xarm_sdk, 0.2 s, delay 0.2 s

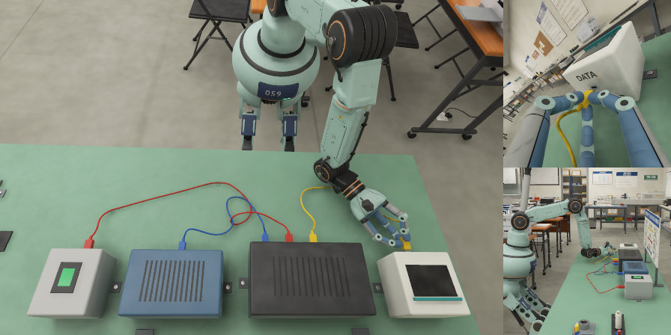R 603 268 51, 80 60 -8, 19 -38 -91, 11, tips 0 -14 145, 9 5 144, -13 8 146. Base. Camera 806 -148 713, -53 6 -85, 2 100 6
arm.set_servo_cartesian([602.8, 267.7, 51.5, -95.2, -24.4, -51.0])
arm.set_gripper_position(63)
arm.move_thumb(0.0, -13.9, 145.1)
arm.move_index(9.4, 5.0, 144.4)
arm.move_middle(-13.2, 7.7, 145.7)
base.move(0.0, 0.0, 0.0)

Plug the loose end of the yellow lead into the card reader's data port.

arm.set_servo_cartesian([610.7, 271.2, 48.9, -94.8, -24.4, -52.2])
arm.set_gripper_position(49)
arm.move_thumb(0.0, -12.7, 144.6)
arm.move_index(9.2, 4.8, 144.4)
arm.move_middle(-11.9, 6.6, 144.7)
base.move(0.1, 0.0, 0.0)
